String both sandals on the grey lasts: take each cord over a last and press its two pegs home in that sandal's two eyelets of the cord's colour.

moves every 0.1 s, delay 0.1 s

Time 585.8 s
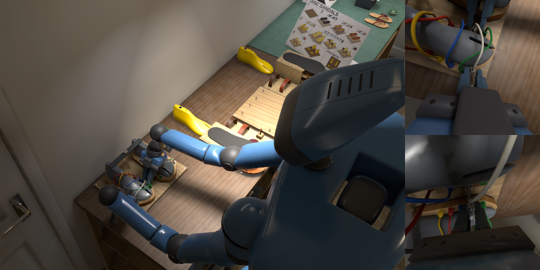C548 R444853496474588459585500447016e532802487 L434853470522587544589500454016e486817401

hold
R500501500
R501499500 L500500499
R503494503 L498493496
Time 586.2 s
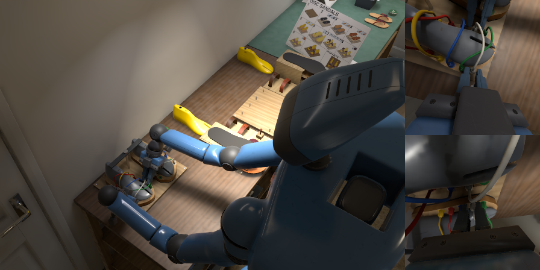C548 R444853496474588459585500448016e532802487 L433853470522587543589500454016e486817401

R505487509 L496486492
R501478518504504508500 L499483491
R496470526509510517500 L503481492499500501500
R494468531515514525500 L509483496498499501500
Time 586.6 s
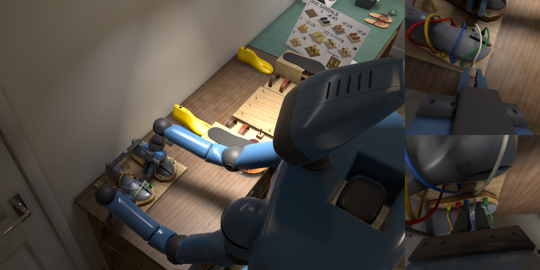C548 R444846502465587464582510444016e534804488 L432847467522587543589500454016e485816401

R490467535520518531500 L515487501498499501500
R489469538525520533500 L520493506498498501500
R491472541530519532505 L523498510497497501507
R495477545536516527500 L526501514496496500500
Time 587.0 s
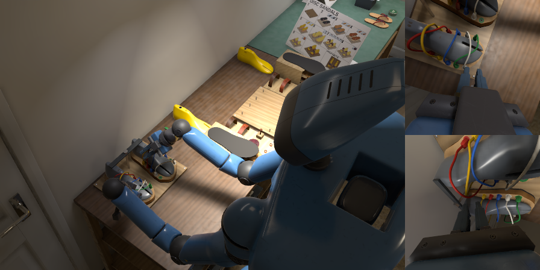C548 R440831518425566505550561438016e549818482 L439841468519589541590501457016e488818401

R499483548541513521515 L529503517496495500525
R504493550544509512500 L533505521496494500500
R509503551547506501512 L535507525495492500540
R513514552546504490500 L537509528496490500527
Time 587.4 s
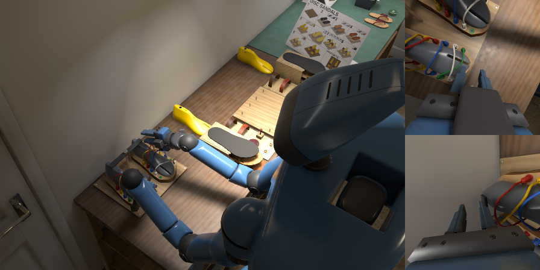C548 R440825539417528547523596483038e559825476 L453842476515592537594498465039e496821404

R516524553543502481500 L538511531498488500514
R518531552537502472500 L538512531500486501500
R519537550532502465500 L538513531502485501500
R520538547526502460500 L537513530504485501500
